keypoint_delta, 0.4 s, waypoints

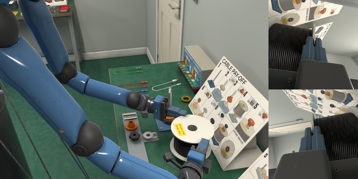R 219 686 692, 48 1 88, -1 100 0, 4. L 170 685 858, 88 1 -47, 1 -100 0, 4. Base. Camera 1630, -2 54 84, 100 4 0

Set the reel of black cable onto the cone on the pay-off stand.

R494358520500504499500495499 L493358519500500500500491499 B500500500
